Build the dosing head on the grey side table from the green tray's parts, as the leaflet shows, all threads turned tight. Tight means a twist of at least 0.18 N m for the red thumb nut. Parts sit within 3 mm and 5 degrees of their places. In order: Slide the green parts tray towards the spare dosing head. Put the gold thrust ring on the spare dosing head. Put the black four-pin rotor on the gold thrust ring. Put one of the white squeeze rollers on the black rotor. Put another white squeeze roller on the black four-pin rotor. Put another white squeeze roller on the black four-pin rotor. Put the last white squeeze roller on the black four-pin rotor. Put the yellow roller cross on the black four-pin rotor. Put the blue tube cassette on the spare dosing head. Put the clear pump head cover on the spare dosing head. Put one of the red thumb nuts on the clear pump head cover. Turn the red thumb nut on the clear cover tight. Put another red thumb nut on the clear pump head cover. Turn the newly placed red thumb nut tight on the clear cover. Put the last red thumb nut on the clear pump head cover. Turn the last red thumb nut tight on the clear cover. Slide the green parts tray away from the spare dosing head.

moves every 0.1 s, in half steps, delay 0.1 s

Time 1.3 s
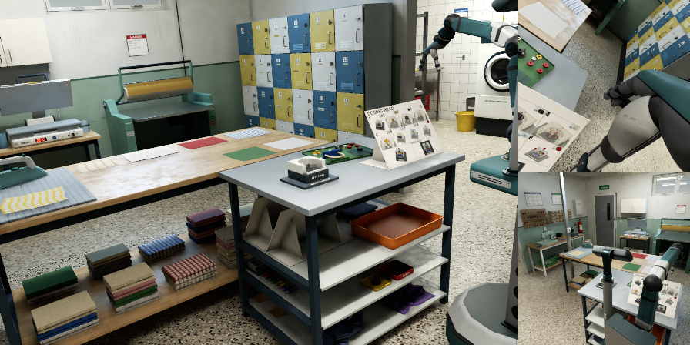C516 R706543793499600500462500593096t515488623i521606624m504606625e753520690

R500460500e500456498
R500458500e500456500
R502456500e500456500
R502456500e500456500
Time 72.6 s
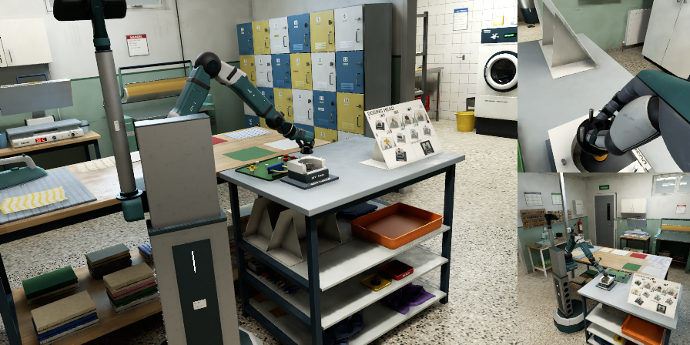C516 R544613716511578561597504477005t516532624i516561625m507545563e453512658

hold
hold
hold
R502510500
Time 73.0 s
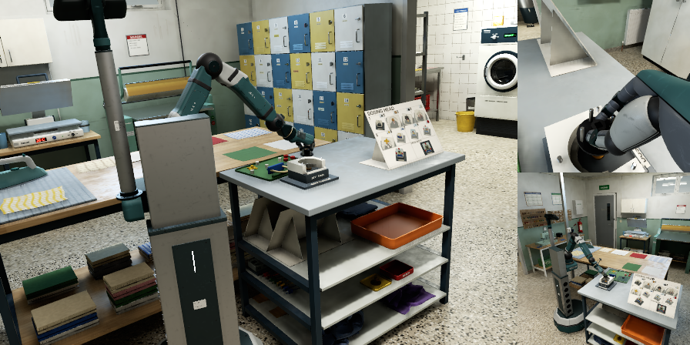C516 R544614716511578561597504477005t516532624i516561625m507545563e454513658

R502522500500500498500
R502532500500500496500
R502534500500500496500
R502530500
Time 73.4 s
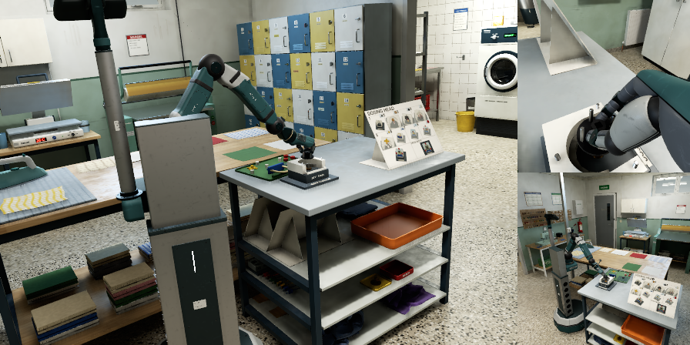C516 R545618716512578561597503478005t516532624i516561625m507545563e456515660

R502522500500500498500
hold
R500502500
hold
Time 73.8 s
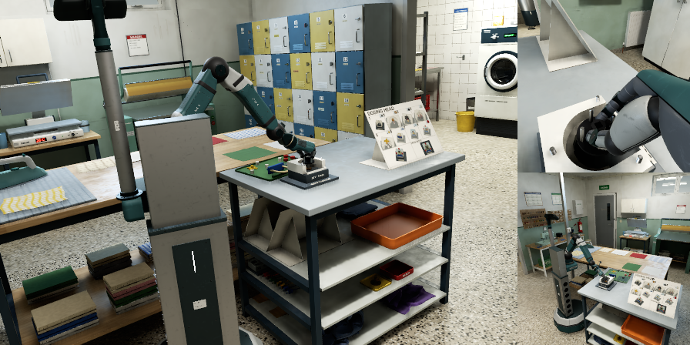C516 R545623716513578562597502478005t516532624i516561625m507545563e459517661

hold
R500502500
R500506502
R500510502
R500512502
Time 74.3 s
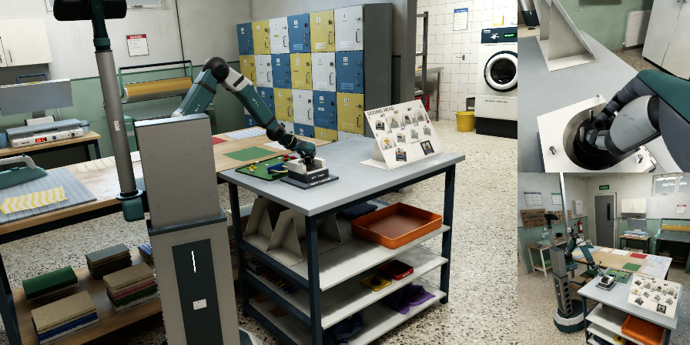C516 R545624716513578562597502478005t516532624i516561625m507545563e459517661

R500512500502502500500
R500510500
R500510500500500500500
R500510500
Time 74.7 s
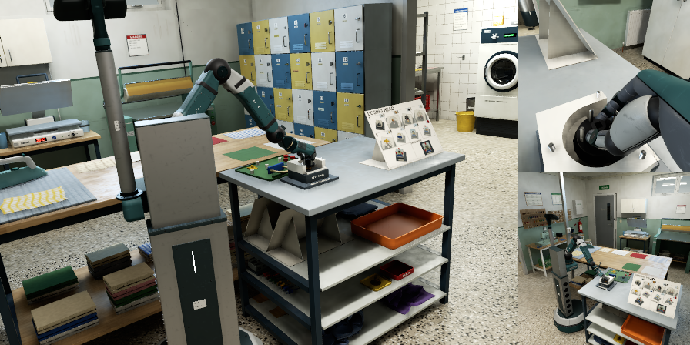C516 R545626716513577562597502477005t516532624i516561625m507545563e461519662

R500510500
R500510500
R500512500
R498512500
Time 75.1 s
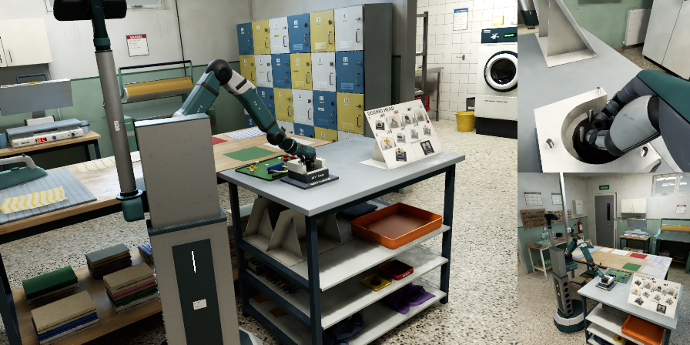C516 R545628716513577562597502478006t516532624i516561625m507545563e462520663

R498508500
R500504500
hold
hold
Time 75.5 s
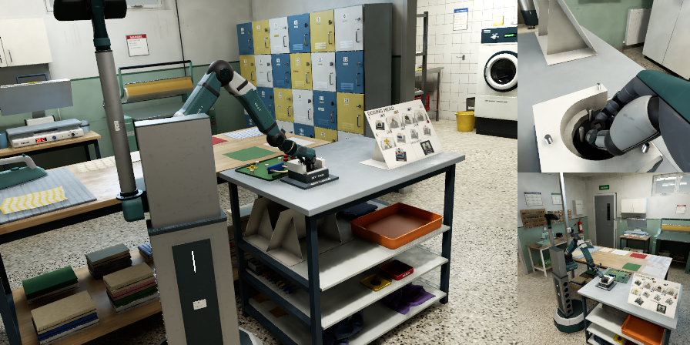C516 R545630716513577562597502478006t516532624i516560625m507545563e463520663

Rt500508498i501493498
Rt500503499i500497499
Rt500499500i500501500
Rt500497500i500503500
Rt500496500i500504500
hold
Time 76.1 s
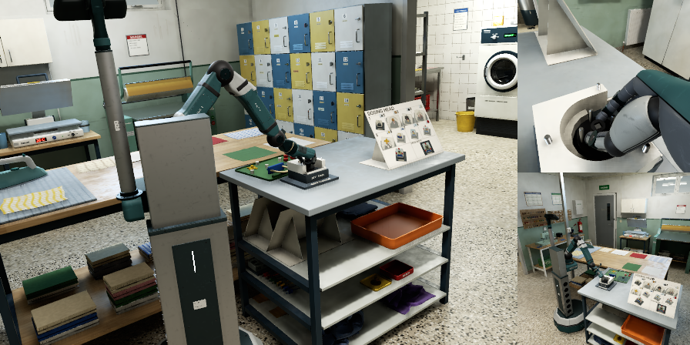C516 R545630716513577562597502478009t516529624i515563625m507545563e463521663

Rt500499500i500503500m500500502
Rm500497504
R500496500m500499507
R500482500m500500504
R498464502m500500503
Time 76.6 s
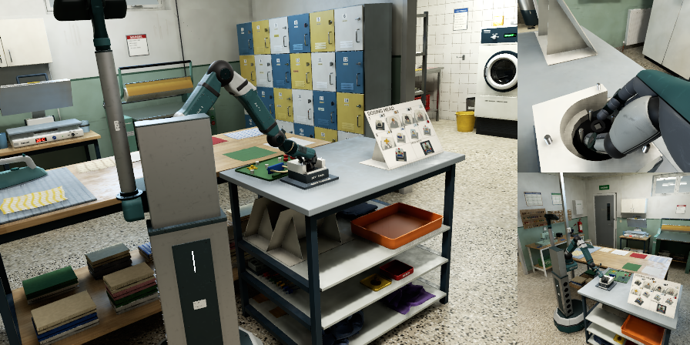C516 R545630716513577562597502478012t516528624i515566625m507543567e463520663

R488446512498496500500m500500502
R474438526494488500500
R454454546488478498500m500500502
R434480564484470498500m500500502
